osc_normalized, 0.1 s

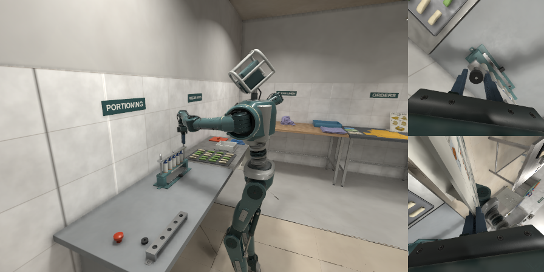R 108 -409 252, -40 61 -68, -87 -1 50, 2. L 548 -69 226, 0 1 -100, -61 80 1, 37. Base. Camera -157 1169 638, 38 -89 -25, -92 -40 1

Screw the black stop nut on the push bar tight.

[0.000, 0.000, 0.000, 0.000, 0.000, 0.000, 0.99, 0.006, 0.000, 0.002, -0.001, -0.003, 0.320, 0.32, 0.000, 0.000, 0.000]
